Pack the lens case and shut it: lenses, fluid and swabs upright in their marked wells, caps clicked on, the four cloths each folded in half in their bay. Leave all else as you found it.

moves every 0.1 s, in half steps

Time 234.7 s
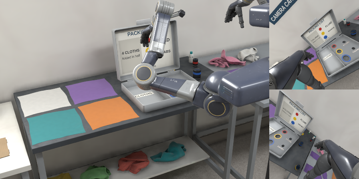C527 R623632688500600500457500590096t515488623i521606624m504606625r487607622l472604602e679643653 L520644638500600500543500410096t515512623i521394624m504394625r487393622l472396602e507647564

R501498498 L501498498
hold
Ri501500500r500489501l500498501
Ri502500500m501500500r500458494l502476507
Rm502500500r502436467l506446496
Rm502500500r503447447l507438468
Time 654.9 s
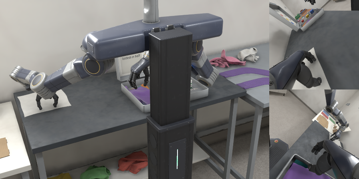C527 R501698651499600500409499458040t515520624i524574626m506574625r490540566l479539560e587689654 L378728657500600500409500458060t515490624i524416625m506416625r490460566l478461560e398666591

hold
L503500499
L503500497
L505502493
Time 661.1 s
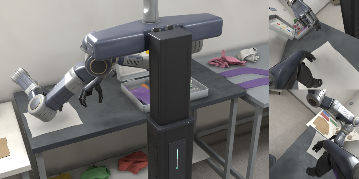C527 R441707625500600500409500457064t515508625i524586626m507586625r490540566l479539560e531681667 L389720632501600499409501458069t515495624i523411625m506411625r490460566l478461560e402676561

R439514479 L488500529
R439516481t500498500i500502500m500502500 L488500529t500501500i500499500m500499500
R440516483e451480483 L488500529e485482531
R439516485t500498500i500502500e449478481 L488500528t500501500i500499500m500499500e485480531
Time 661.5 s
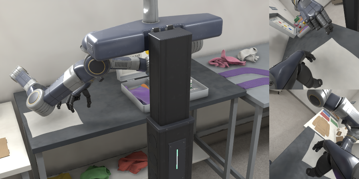C527 R426711620500600500410500457067t515506625i524588626m507588625r490540566l479539560e518677664 L385721639501600499409501458070t515496624i523411625m506411625r490460566l478461560e399673567

R439520485e450480474 L488500528t500501500
R438522487t500498500i500502500m500502500e452480471 L488502528
R438522487 L488506528
R440524488 L488508529
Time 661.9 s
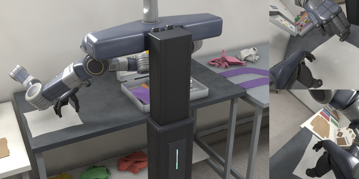C527 R412716617500600500410500457071t515504625i524590626m507590625r490540566l479539560e507672657 L382722645501600499409501458071t515496624i523410625m506410625r490460566l478461560e397670575

R442526488 L488512528
R446530490 L492516525
R456532492 L495516517
R467530495 L497514507499500502500
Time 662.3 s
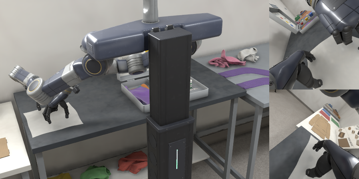C527 R399723615500600499410500457071t515504625i524590626m507590625r490540566l479539560e497668646 L379725651501600499409501458071t515496624i523410625m506410625r490460566l478461560e397668582

R484526496 L502512501
R497520497 L504510500
R503510499
L503500499
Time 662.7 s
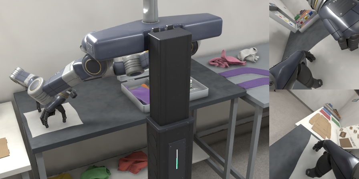C527 R396728615500600500410500457071t515504625i524590626m507590625r490540566l479539560e495667642 L379728651501600499409500458071t515496624i523410625m506410625r490460566l478461560e397669583

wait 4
R504498500
hold
R504498500
hold
hold
L503500499
R503502499 L503502499501500498500
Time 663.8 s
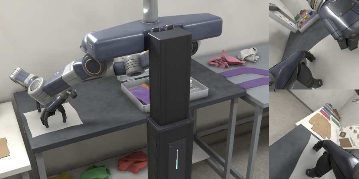C527 R397728615500600500410500457071t515504625i524590626m507590625r490540566l479539560e495668642 L379728651501600499409500458071t515496624i523410625m506410625r490460566l478461560e397669583

R503504499 L503504499
R504506500 L503504499
R504506500 L503504499
R505506498 L503504497
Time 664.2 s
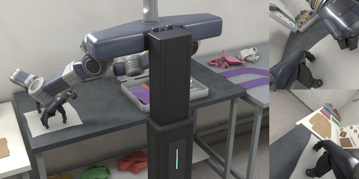C527 R396729615500600500410500457071t515504625i524590626m507590625r490540566l479539560e495668642 L379729651502600499409501458071t515496624i523410625m506410625r490460566l478461560e398669584

R505506498 L503506497
R504506500m500501500
hold
Rt501499500
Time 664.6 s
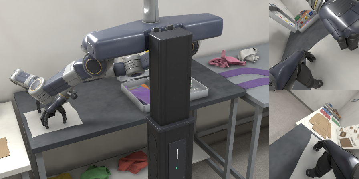C527 R397729615499600500410499457071t515504625i524590626m506590625r490540566l479539560e495668641 L379729651501600499409501458072t515497624i523410625m506410625r490460566l478461560e398669584

Lm500499501
R504506500
hold
R504508500 Lm501498501
hold
Rm500502501
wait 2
Rt502500500
R504508500501500498500m500503501
Lm500497501
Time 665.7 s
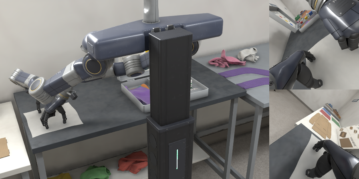C527 R396729615499600500410499457072t515503624i524590626m506589625r490540566l479539560e495668641 L379729651502600500409501458072t515497624i523410625m506410625r490460566l478461560e398669584

hold
Rt500508500i500492500m500492501 Lt500491500i500509500m500508500
Rt500512500i500489500m500488500 Lt500488500i500513500m500512500
Ri500489500 Lt500488500i500512500
Rt500511500i500495500m500500499 Lt500489500i500505500m500499500
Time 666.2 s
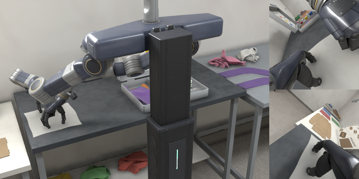C527 R396729615499600500410499457058t515509624i524579626m506583626r490540566l479539560e495668641 L379729651502600500409501458057t515490624i523422625m506416626r490460566l478461560e398669584

Rt499500500i500499500m500499500 Lt500497500m500501500
Rt500505500i500498500m500497500l500500499 Lt501493500i500503500m500504500r500500498l501500498
R504510500t500509499i499495499m500494499r500500497l500500498 Lt501489499i500505499m500507499r500500497
Rt501511499i499494499m500493499l501500497 Lm500507499l501500497
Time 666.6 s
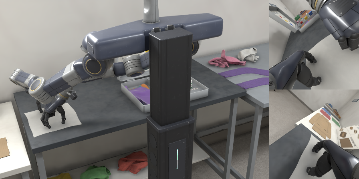C527 R396729615500600500410500457056t515509624i524578625m506582625r490540564l479539559e495668641 L379729651501600499409501458051t515488624i523426625m506417625r490460564l479461558e398669584

Rt501512499r500500497 Lt501489499i500504499m500508499r500500497l501500497
Rt501513500i500493500m500496500r500500497l501501497 Lt501488499i500504500m500506500r500500497
Rt501512499m500497500 L506504500501500498500l501500498
Ri500492499m500497500r500500497l500500498 Lt501488499i500503500m500504500r500500497l500500498
